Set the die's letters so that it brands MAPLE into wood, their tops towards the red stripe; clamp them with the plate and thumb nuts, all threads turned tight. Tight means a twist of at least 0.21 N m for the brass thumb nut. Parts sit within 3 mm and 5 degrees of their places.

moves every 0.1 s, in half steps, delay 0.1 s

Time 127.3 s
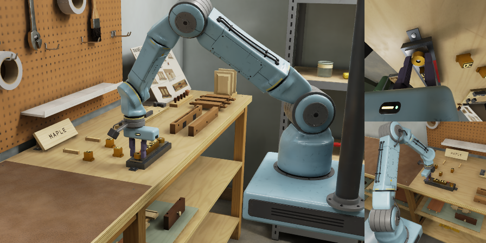C516 R464630597500600500418500558026e504522557

R513506511502618500500
R516506507502616500500
R516506505502614498500
R514506503502606498500
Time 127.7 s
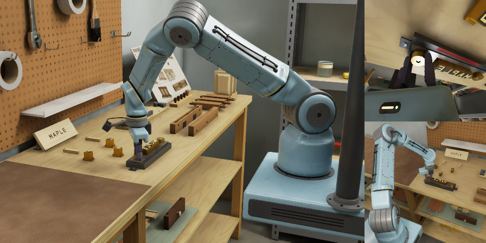C516 R466630599500600500492500600026e502527547

R514506501502596500500
R510506501502570500500
R508506500502548498500
R506506500502532498500
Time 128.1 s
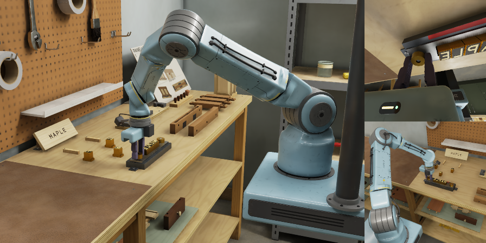C516 R468630598500600499548501588026e500531541

R504506502502520498500
R504506502502512498500
hold
hold
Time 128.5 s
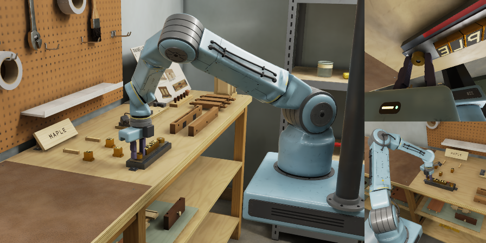C516 R469630598500600500563500578026e500533539

R500500500500500500500
hold
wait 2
R500500502500500500510
R502504502500500500509
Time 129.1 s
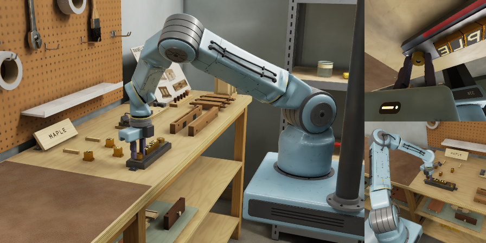C516 R469630598500600500563501578027e500533539

R504506504502500498500
hold
R500500502500494500500
R498498504498474500500
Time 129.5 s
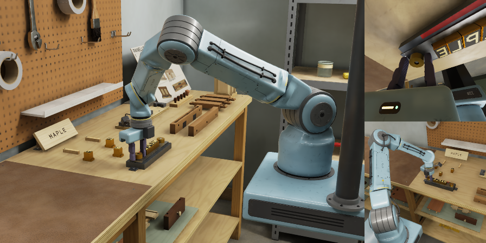C516 R469631599500600500561500579035e499533539

R496500506500450500500
R492500506500422500500
R486500503498402500500
R484500503498390500500
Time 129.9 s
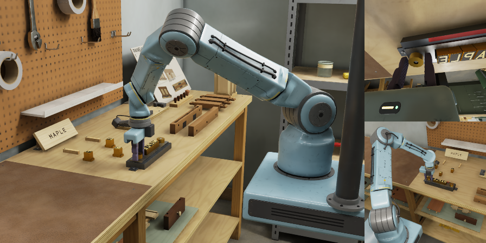C516 R467631600500600500510500599035e501529547

R484500497500388500500
R484500493500388500500
R486500491498388500500
R489500489498386500500
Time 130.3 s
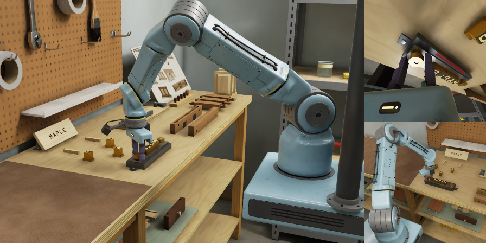C516 R464631599500600500432500573035e503523556

R491500485498384500500
R495500484500388500500
R499500484500386500500
R503500482498388500500
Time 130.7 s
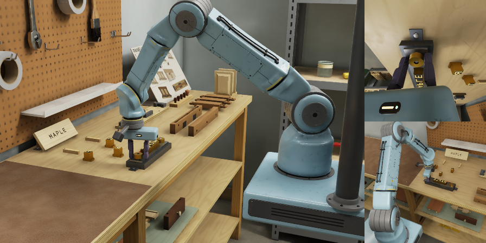C516 R463631596500600500400500493035e507519565

R505500484498388500500
R507498486500388500500
R511500487500386500500
R515500491500388500500
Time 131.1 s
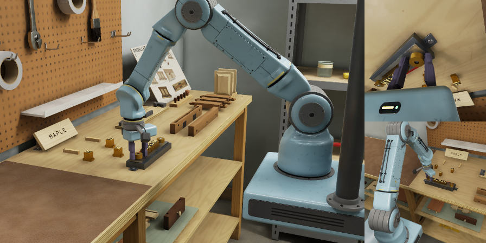C516 R464631592500600500440500420035e510516574

R516500493500384500500
R516500497500388500500
R516500501498388500500
R516500505498386500500
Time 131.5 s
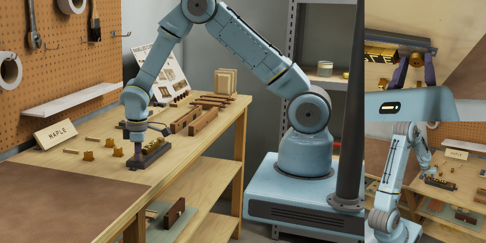C516 R468631592500600500523500403035e514514583

R516500507500384500500
R512500509500386500500
R509500513498386500500
R507500516498386500500
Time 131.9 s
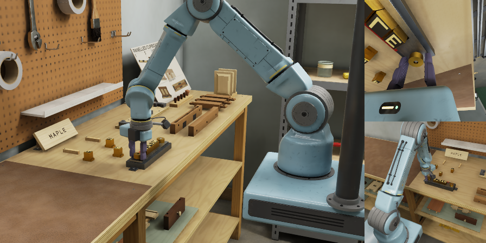C516 R471631594501600500589500455035e518515594

R503500516498386502500
R501500516498386502500
R497500516500390502500
R493500514500394500500
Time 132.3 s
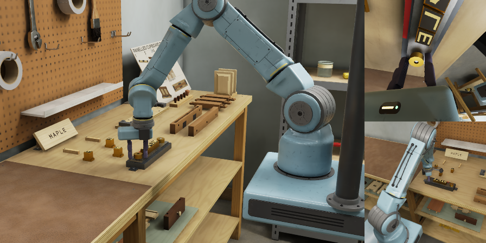C516 R471631597500600500592500538035e522517605

R491500512500398500500
R489500511498404500500
R490500507498410500500
R490500505500430500500
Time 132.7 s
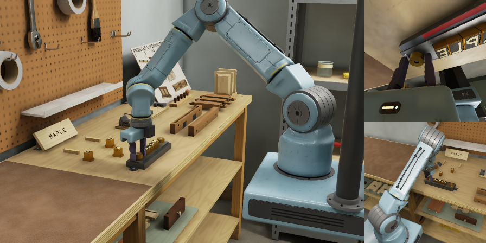C516 R469631599500600500549500587035e523521611

R494500502500454500500
R496500500500470500500
R498500502500480500500
R498500500500490500500
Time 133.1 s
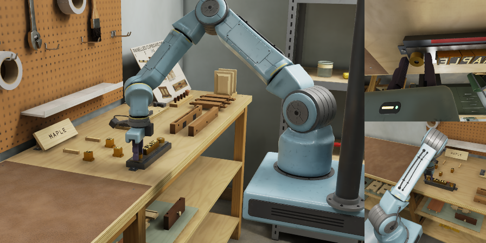C516 R468631600501600500516500599035e524523614

hold
hold
hold
R500500498500500500479
R500500494500504500500
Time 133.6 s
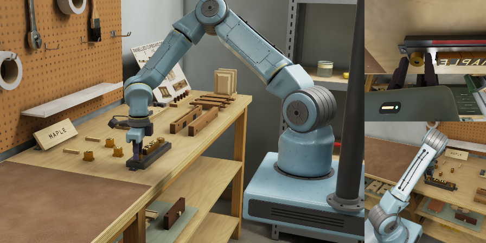C516 R468631600501600500515500599035e524523615

R502500494500522500500
R504500496500546500500
R506502494500572500500
R508502492500592500500
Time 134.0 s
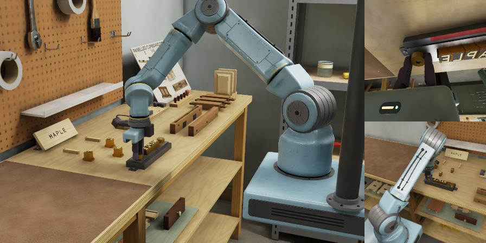C516 R469631599500600500547500588026e523521611

R509502490500602500500
R507502488500608498500
R505502488500614498500
R503502486502614498500
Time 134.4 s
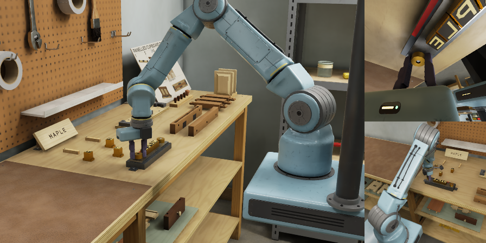C516 R470631597500600500596500526026e521517603

R499502486502614498500
R497502488500614498500
R495502488500614498500
R493502490500614498500
